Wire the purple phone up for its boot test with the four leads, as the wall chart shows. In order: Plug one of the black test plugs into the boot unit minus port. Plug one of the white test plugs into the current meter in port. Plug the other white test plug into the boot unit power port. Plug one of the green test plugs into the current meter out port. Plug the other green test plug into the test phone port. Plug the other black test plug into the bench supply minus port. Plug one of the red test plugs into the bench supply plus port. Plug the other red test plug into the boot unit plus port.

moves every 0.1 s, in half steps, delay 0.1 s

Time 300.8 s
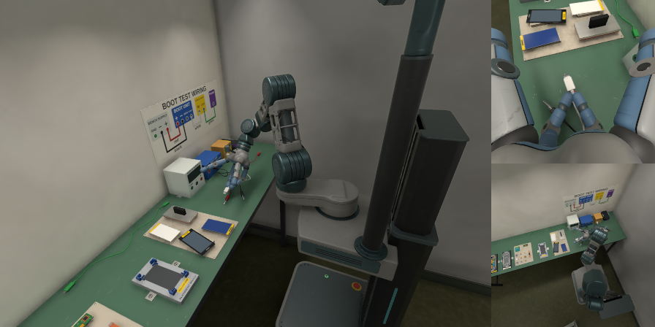C530 R471647464453574451486548587118t500374636i626500636m500511658r488500658e527551456

R519490552497554502500
R518494558497556502500
R515496561498556501500e512500474
R514498562498556501500e506504472
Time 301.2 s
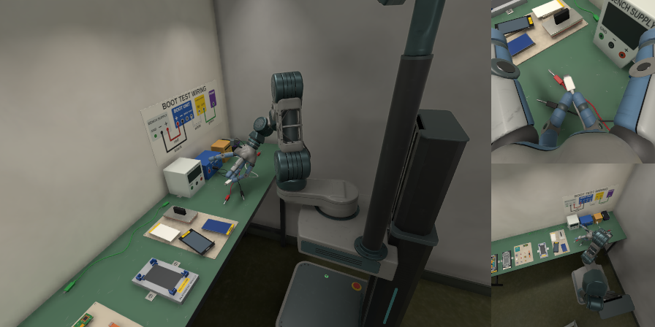C530 R474645473439572468515550585118t500374636i626500636m500511658r488500658e532549453

R511500562499556503500e505504471
R510502567499556503500e504502476
R510502567499556503500e504504481
R505504568499556503500e500502481
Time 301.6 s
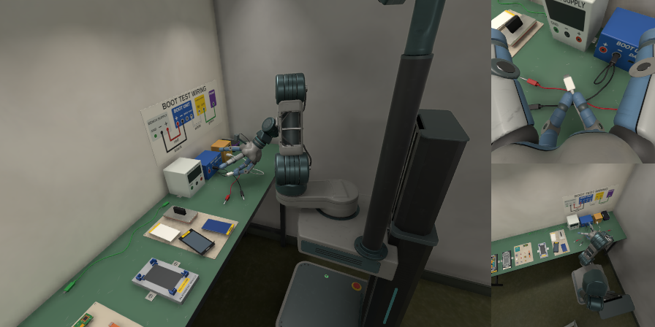C530 R477645488430571494546552572118t500374636i626500636m500511658r488500658e533550448

R501506568500556504500e496504483
R496508569502556503500e491504482
R490510570501556502500e484504482
R480512569501556502500e475504490
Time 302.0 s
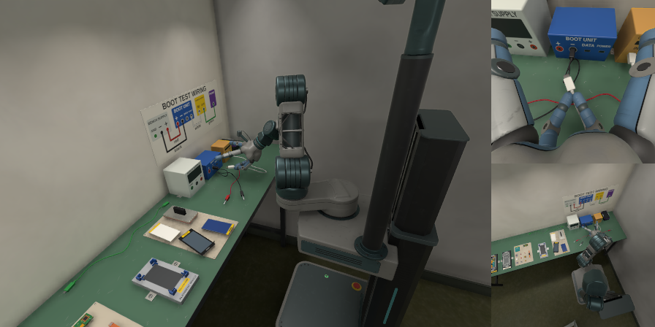C530 R477647505432569525572554544118t500374636i626500636m500511658r488500658e531551444

R467514568502554503500
R457512556504542502500
R455510538503528501500
R466506521
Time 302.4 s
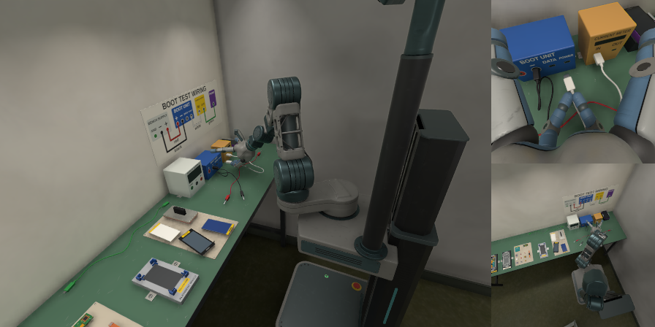C530 R472649517442568545581556520118t500374636i626500636m500511658r488500658e526552445

R479502508502504499500
hold
hold
hold
